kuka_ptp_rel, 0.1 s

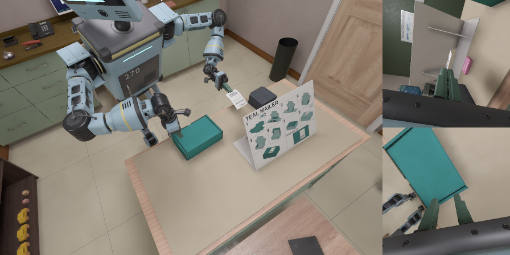R joints 107 30 -86 98 84 -79 7, 521 -82 191, 10 19 -98, 87 -49 -1, 30. L joints 93 76 -123 123 -61 -55 43, 476 335 140, 97 -21 -11, -10 2 -99, 0. Torso joints 442. Base. Camera 995 -343 917, -50 35 -79, 67 74 -10

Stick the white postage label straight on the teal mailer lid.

R: PTP_REL {A1 -0.12, A2 -0.48, A3 -0.19, A4 -0.53, A5 -0.22, A6 0.00, A7 -0.27}
L: PTP_REL {A1 -1.25, A2 -3.37, A3 1.03, A4 1.66, A5 3.31, A6 -3.30, A7 -4.04}
L: GRIP(3.9)
